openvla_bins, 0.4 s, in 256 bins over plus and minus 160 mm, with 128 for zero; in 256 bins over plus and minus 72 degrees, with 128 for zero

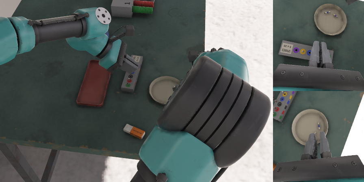R 140 -3 948, -23 -9 97, 94 -30 20, 11. L -15 -76 1003, 75 49 44, -15 78 -61, 4. Camera 804, -3 -62 -78

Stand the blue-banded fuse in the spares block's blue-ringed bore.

127 126 131 128 128 128 29 128 129 129 128 128 128 0
